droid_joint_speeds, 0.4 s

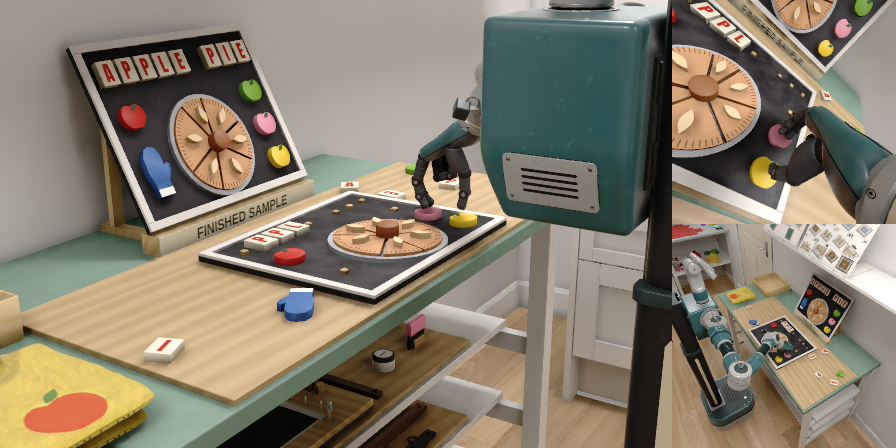R joints 85 97 -101 134 -125 54 -132, 384 -313 54, -8 0 -100, 100 1 -8, 49, tips 15 15 124, 24 79 126, 7 79 126, -10 41 64, -22 39 58. Torso joints 628. Base. Camera -315 964 480, 56 -77 -30, -81 -58 -2

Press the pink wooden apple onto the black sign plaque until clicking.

[-0.09, -0.03, -0.08, -0.04, -0.16, -0.12, 0.09, 0.49, 0.000, 0.000, 0.000, 0.000, 0.000, 0.000, 0.000, 0.000, 0.000, 0.000, 0.000, 0.003, 0.000, 0.000, 0.000, -0.001, 0.000, 0.000, 0.000]
